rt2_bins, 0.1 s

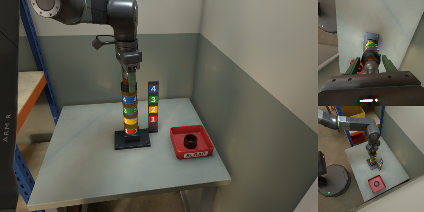R 664 -190 260, 0 0 -100, 95 31 1, 66. Base. Camera 18 -216 605, 82 -10 -56, -11 -99 3

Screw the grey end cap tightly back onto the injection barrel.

0 128 129 128 128 127 172 101 128 128 128
